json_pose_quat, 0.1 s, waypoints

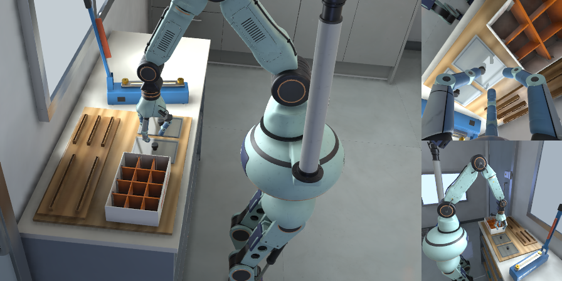R 413 -15 125, 0 1 -100, 96 27 0, 46, tips 0 -31 146, 27 16 147, -27 16 147. Base. Camera 200 1283 1184, 1 -77 -64, -100 -7 7
{"arm": {"position": [0.413, -0.015, 0.125], "rotation": [0.002, -0.604, -0.797, -0.002], "gripper": 0.046, "thumb": [0.000, -0.031, 0.146], "index": [0.027, 0.016, 0.147], "middle": [-0.027, 0.016, 0.147]}, "base": [0.000, 0.000, 0.000]}

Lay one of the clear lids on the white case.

{"arm": {"position": [0.411, -0.040, 0.117], "rotation": [0.001, -0.685, -0.728, 0.000], "gripper": 0.045, "index": [0.026, 0.016, 0.147]}}
